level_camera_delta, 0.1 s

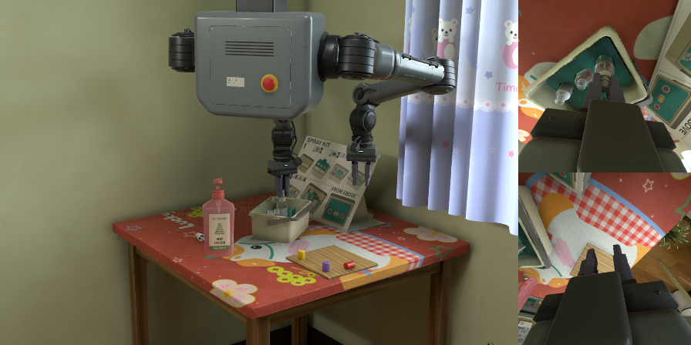R 336 602 2296, 0 100 0, 98 0 -22, 29. L 83 688 2461, 1 100 1, 91 -1 41, 15. Base. Camera 815, 0 24 97, 100 0 0

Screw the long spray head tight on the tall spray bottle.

R500500498500500500500 L499504498499501501485 B500500500
